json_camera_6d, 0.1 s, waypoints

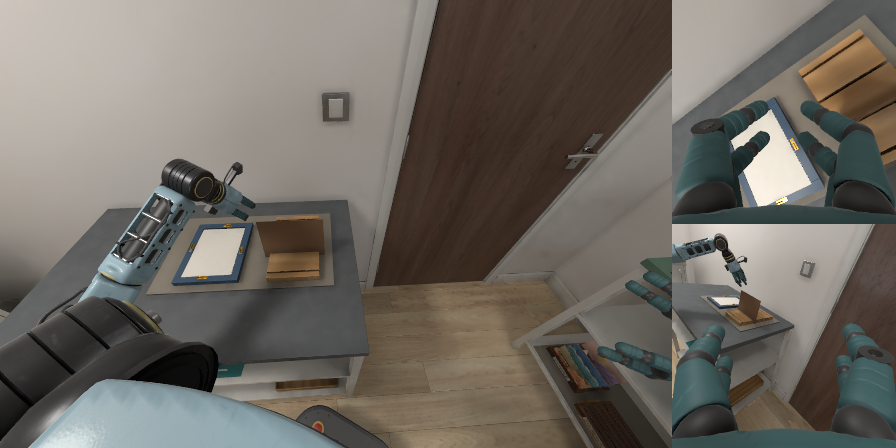R 446 139 344, -69 -47 55, 69 -67 29, 112, tips 19 -66 131, 19 66 131, -19 66 131, -19 -66 131. L -277 -54 667, 4 14 99, 85 51 -11, 31, tips 19 24 131, 19 -23 131, -19 -23 131, -19 23 131. Base. Head 26 46. Camera 642, 0 -70 -72
{"right": {"position": [0.446, 0.139, 0.344], "rotation": [-0.233, -0.579, -0.782, 0.686, -0.668, 0.290], "gripper": 0.112, "thumb": [0.019, -0.066, 0.131], "index": [0.019, 0.066, 0.131], "middle": [-0.019, 0.066, 0.131], "ring": [-0.019, -0.066, 0.131]}, "left": {"position": [-0.277, -0.054, 0.667], "rotation": [0.521, -0.848, 0.099, 0.853, 0.511, -0.109], "gripper": 0.031, "thumb": [0.019, 0.024, 0.131], "index": [0.019, -0.023, 0.131], "middle": [-0.019, -0.023, 0.131], "ring": [-0.019, 0.023, 0.131]}, "base": [0.000, 0.000, 0.000], "head": [0.452, 0.801]}

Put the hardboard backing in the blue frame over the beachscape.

{"right": {"position": [0.446, 0.139, 0.344], "rotation": [-0.234, -0.578, -0.782, 0.686, -0.668, 0.289], "gripper": 0.112, "thumb": [0.019, -0.066, 0.131], "index": [0.019, 0.066, 0.131], "middle": [-0.019, 0.066, 0.131], "ring": [-0.019, -0.066, 0.131]}, "left": {"position": [-0.215, -0.064, 0.646], "rotation": [0.700, -0.712, -0.051, 0.658, 0.671, -0.342], "gripper": 0.033, "thumb": [0.019, 0.025, 0.131], "index": [0.019, -0.025, 0.131], "middle": [-0.019, -0.025, 0.131], "ring": [-0.019, 0.025, 0.131]}, "base": [0.000, 0.000, 0.000], "head": [0.451, 0.801]}
